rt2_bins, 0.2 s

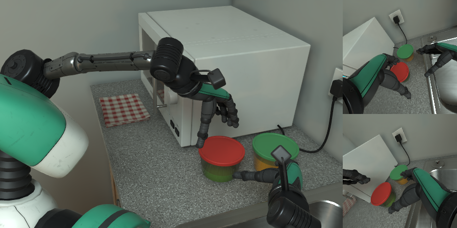R 444 -369 122, 52 74 -42, 82 -57 0, 96, tips 15 -12 123, 21 106 124, 4 106 125, -13 107 122, -28 105 102. L 437 -268 189, -3 -16 -99, -94 35 -3, 96, tips 15 11 123, 21 -104 125, 4 -104 126, -13 -105 122, -27 -100 104. Camera -150 -443 603, 77 38 -52, 45 -89 1

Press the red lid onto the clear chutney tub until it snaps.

0 127 127 131 128 128 128 0 128 128 128 128 128 128 128 128 128 128 128 128 128 128 128 126 128 129 128 128 128 0 128 128 128 128 128 128 128 128 128 128 128 128 128 128 128
